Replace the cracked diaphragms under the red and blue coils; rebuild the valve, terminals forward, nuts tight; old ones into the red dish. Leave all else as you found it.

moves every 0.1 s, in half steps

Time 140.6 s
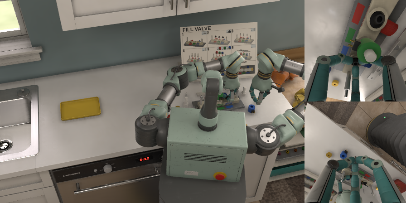C543 R619791562500600500406500466003t500491646i509504646m492504646e674734519 L591815592500600500408500540016t500517632i514493632m486493631e524762569

L498464498
L498442498i501499500m499499500
L498432496
L498442496i501498501m499498501
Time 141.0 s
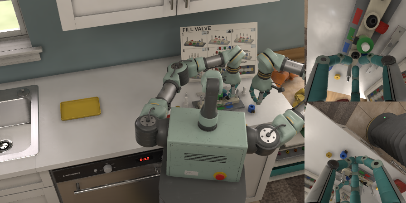C543 R619791562500600500406500466003t500491646i509504646m492504646e674734519 L591806592500600500408500540017t500518632i515492632m485492632e524757569

L498464496t500500501
Lm499499501
hold
hold
hold
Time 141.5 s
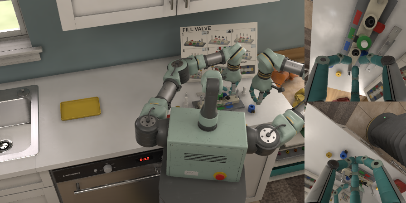C543 R619791562500600500406500466003t500491646i509504646m492504646e674734519 L591803592500600500408500540019t500518633i515491633m485491632e525754569

hold
L496498497
L494498497
L492498497
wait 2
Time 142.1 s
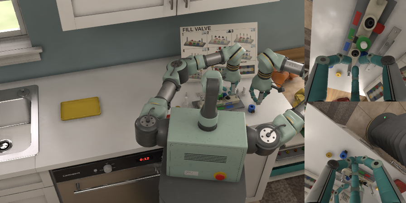C543 R619791562500600500406500466003t500491646i509504646m492504646e674734519 L590803592500600500408500540019t500518633i515491633m485491632e524754569

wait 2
Lt500504503i503498503m497498503
Lt500518512i516491512m484491512
Lt500539516i536479516m464479517
Lt500553510i544475511m456475511
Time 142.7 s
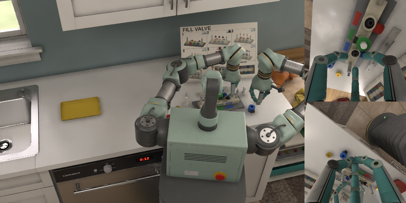C543 R619791562500600500406500466003t500491646i509504646m492504646e674734519 L590803592500600500408500540056t500536645i531482645m469482645e524754569

Lt500544502i537479502m463478502
Lt500526497i524486497m476486497
Li512493497
hold
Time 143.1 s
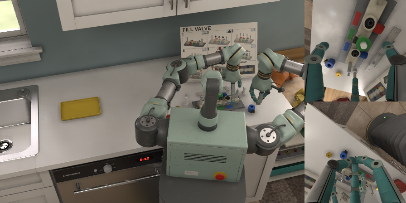C543 R619791562500600500406500466003t500491646i509504646m492504646e674734519 L590803592500600500408500540142t500581647i569460647m430460647e524754569

Li500500499m500500499
R488498501 L488490499t500486500i492505500m508505500e502504502
R475498507 L474478503i490506500m510506500
R456498515 L447470512i490506500m510506500
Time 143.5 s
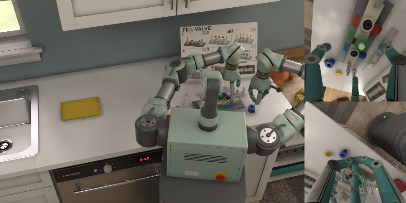C543 R617791563500600500406500466003t500491646i509504646m492504646e673734520 L588801592500600500408500540125t500569647i561464647m438464647e523754570

R438496521 L418468520500502500500t500494499i491506499m509505499
R421498528 L389470529i490506500m509505500
R405498533 L369472534t500496500i490506500m510505500
R392498539 L355474535500502500500t500495500i489506500m510506500
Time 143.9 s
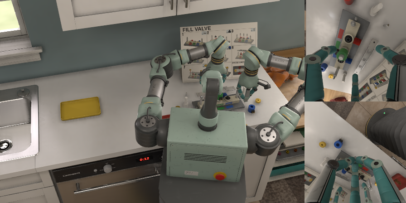C543 R603791568500600500406500466003t500491646i509504646m492504646e664733531 L569797598500600500409500541103t500563647i550472647m449470647e506751574

R386498542 L351478536t500493500i490506500m510506500
R384498542 L349480536t500492500i490506500m510506500
R388498540 L349482536498502502500t500491500i489506500m510506500
R396498537t499508496i490495495m511493494 L357484535498504502500t500491500i489506500m510506500
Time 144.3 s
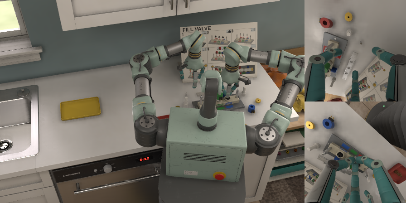C543 R583792576501600499406500466003t500491646i509504646m492504646e648732544 L543794605500600500409500542078t500553647i537479647m461478647e483748575

R409496533 L371488532t500491500i489506500m510506500e408496485
R426498525 L392490527500502500500t500490500i489506500m511506500
R444498519 L418492520t500488500i489506500m511506500
R463498512 L447492512t500488500i489506500m511506500
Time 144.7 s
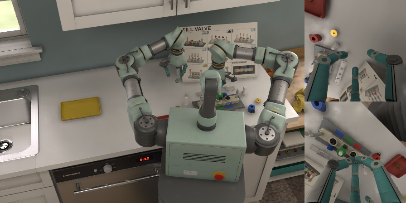C543 R570792581501600500406500466003t500491646i509505646m492504646e635732552 L524792610501600499410501543049t500540647i524486647m474485647e468747572

R483498506 L474494505t500488500i489506500m511506500
Lt500488500i495503500m510506500
Lt500488500i495503500m505503500
Lt500488500m504502500
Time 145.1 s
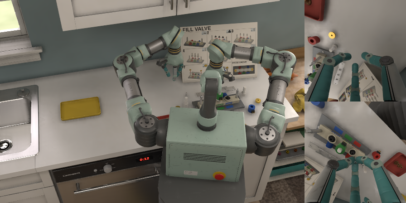C543 R569792582500600500406500466003t500491646i509505646m492504646e632732553 L522792610500600499410500543026t500524647i516490647m484490647e466747571

Lt500499499i496503498m504503498
L500498496t500497498i492505496m508505496
Lt500499500i499501500m502501500 B500499501
Lt500494499i497502499m503502499 B501492505
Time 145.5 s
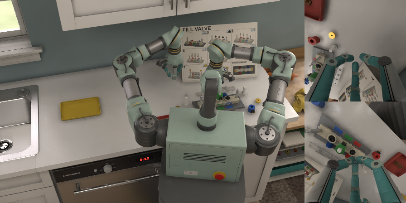C543 R568792582500600500406500466003t500491646i509505646m492504646e633732553 L522792610500600500410500543015t500520646i512493645m488493645e466747571

Lt500493498i494503497m506503497 B503480514
Lt500498501i503498501m497498501 B505467524
Lt500501501i502499501m498499501 B506456531
Lt500499500i499501500m501501500 B508448537
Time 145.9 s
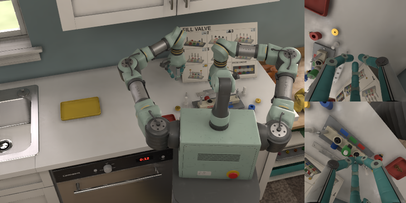C543 R575792584500600500409500459003t500491646i509505646m492504646e641732558 L527792609500600499407500536013t500517646i512493645m488493645e473747566

Lt500500501i503498502m497498502 B509442541
B510440543
B510441542
Lm498499500 B509445539
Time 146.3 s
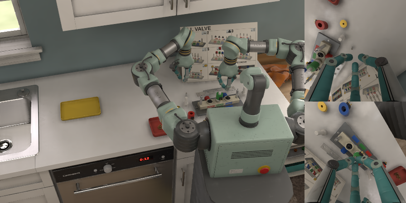C543 R587792589500600500415500448003t500491646i509505646m492504646e653732572 L535792607500600500403500524017t500517647i514492647m486492647e486747558

B507452534
B506462527
B504474519
B502487510
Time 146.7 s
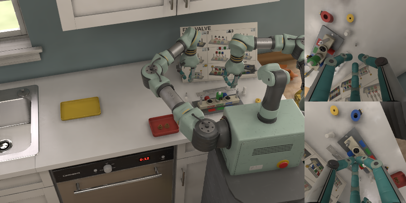C543 R593792592500600500419500441003t500491646i509505646m492504646e661732581 L541792607500600499401500517017t500517647i514492647m486492646e495747554

hold
hold
hold
hold
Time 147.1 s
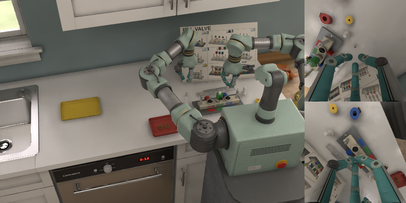C543 R591791592501600500419500441003t500491646i509505646m492504646e661732582 L539792606501600500401501516017t500517647i514492647m486492646e496747553

hold
hold
hold
hold
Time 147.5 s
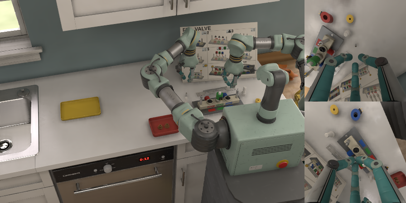C543 R592792592500600500419500441003t500491646i509505646m492504646e662732582 L540792607500600499401500517017t500517647i514492647m486492646e496747553

R499510496 L497518495
R496526497 L497542495
R496542497 L497570495
R496550497 L496584497
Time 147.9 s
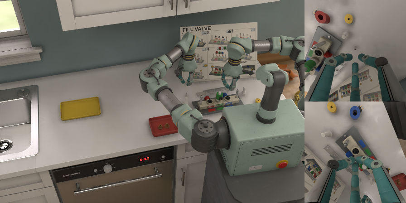C543 R592796592500600500419500441003t500491646i509505646m492504646e661735583 L539798606500600500401500516017t500517647i514492647m486492646e495751553

R496550497 L495582495
R496542497 L497568495
R497526495 L499542496
R501510496
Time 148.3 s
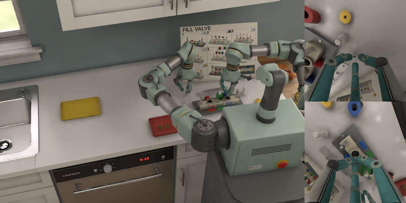C543 R591804592500600500419500441003t500491646i509505646m492504646e660740584 L538812606500600499401500517017t500517647i514492647m486492646e494760552

L501502496
hold
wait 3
L502496498
L504496499
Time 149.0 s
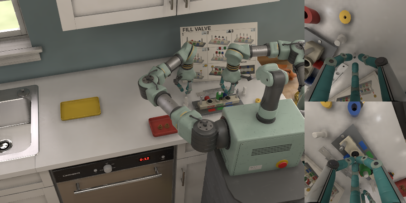C543 R591804592500600500419500441003t500491646i509505646m492504646e660740584 L538812606500600500401500516017t500517647i514492647m486492646e494760552

hold
L504498499
Rt499508496i489494493
hold
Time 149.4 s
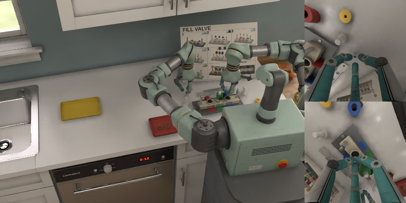C543 R591804592500600500419500441003t500491646i509505646m492504646e661740584 L539812606500600500401500516017t500517647i514492647m486492646e494760552

hold
R500500498 L504510501
R500504498 L508520501
R500508498 L508522501
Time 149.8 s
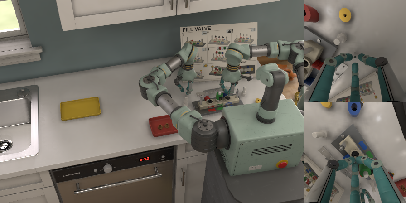C543 R591804592500600500419500441003t500491646i508504646m492504646e660741584 L539814607500600499401500516017t500517647i514492647m486492646e494761553

R500512498 L506516499502500500500
R500512498 L502514498
R501512496 L501514496
Rt499508496i490495494m511493493 L500510498
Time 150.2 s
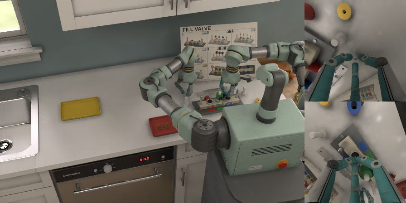C543 R591807592500600500419500441003t500491646i508504646m492504646e660742584 L539817607500600500401500516017t500517647i514492647m486492646e495764553

R502502498
hold
hold
hold
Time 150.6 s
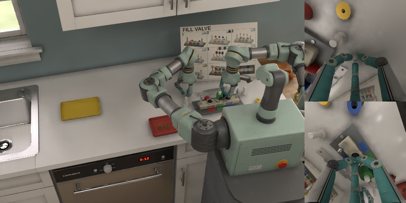C543 R591807592500600500419500441003t500491646i509505646m492504646e660743584 L539818607500600500401500516017t500517647i514492647m486492646e495764553

Rt499506497i492496496m508495495 Lt500495500i496502500m503502500
R501496496t500502499i497499498m503498498 L501500496t500494500i495503500m504502500
Rt500499500i501500500m499500500 Lt500494500i495503500m504502500
Rt500498500i502501500m498501500 Lt500494500i495503500m504503500
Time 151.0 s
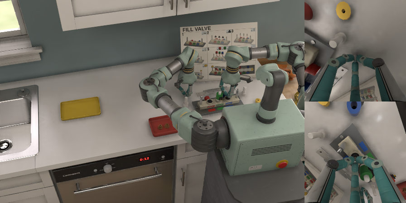C543 R591807592500600500419500441006t500489647i510505646m490505647e660743584 L539818607500600500401500516007t500511647i510494647m489494647e495764553

R500496498t500497500i503502500m497502500 Lt500494500i495503500m504503500
R502492498t500496500i503502500m497502500 L502494498t500499499i499501499m502501500
R502476498t500488500i510506500m490506500 L502478498t500496497i494503496m504503497
R506456501t500489500m490506500 L507456495t500493495i490506493m509505494
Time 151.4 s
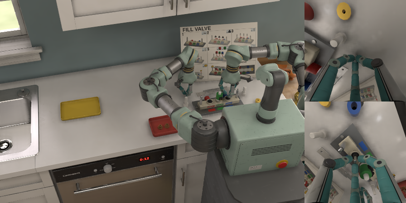C543 R591805592500600500419500441020t500481647i516509646m484508646e660742584 L539817607500600500401500516004t500509647i508495647m490495647e495764553

R518440511 L521430483t500490495i488507492m511506493
R541436525 L542416468i489507493
R571452546t500499500 L576418446
R597476562 L601430427498500500500t500492496
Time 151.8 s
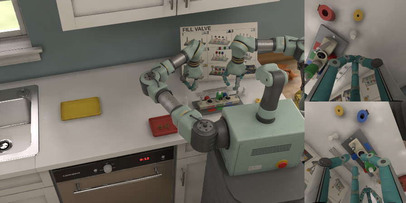C543 R596796596500600500419500441032t500476646i521511646m479512647e666735582 L546805603500600501401500516003t500508646i508495646m491495646e496756554

R606508570 L613456419
R597534564 L606482422
R570550546 L583508439
R540552527 L556522456
